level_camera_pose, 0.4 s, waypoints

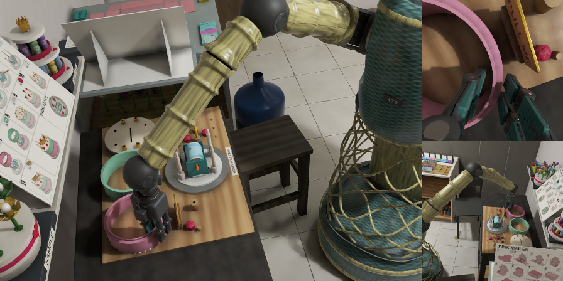R -262 1052 761, -1 100 0, 87 1 -50, 29. Camera 1104, -8 69 72, 99 11 0
R434763440499600500587501450029

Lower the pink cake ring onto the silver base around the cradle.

R434763440499600500587501450008
